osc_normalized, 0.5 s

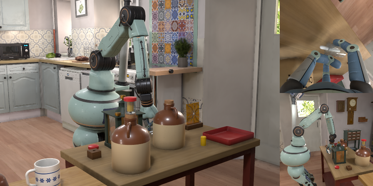R 354 5 29, -7 28 -96, -2 96 28, 45, tips 0 29 102, 27 14 149, -29 16 150. Base. Camera 1492 -1214 498, -70 70 -16, 71 71 -1

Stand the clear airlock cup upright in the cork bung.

[0.000, 0.000, 0.000, 0.000, 0.000, 0.000, 0.23, 0.000, 0.000, 0.000, 0.017, 0.018, -0.011, -0.016, 0.009, -0.006, 0.000, 0.000, 0.000]
